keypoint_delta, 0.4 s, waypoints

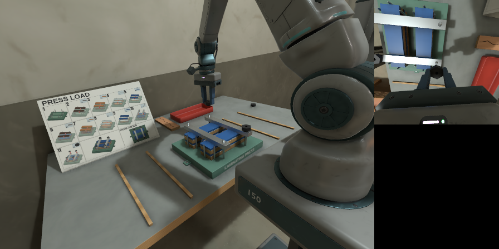R 71 232 732, 0 100 -1, -72 1 69, 30. Base. Camera 404, -4 42 91, 99 10 0

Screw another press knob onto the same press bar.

R500508500491501509511501490
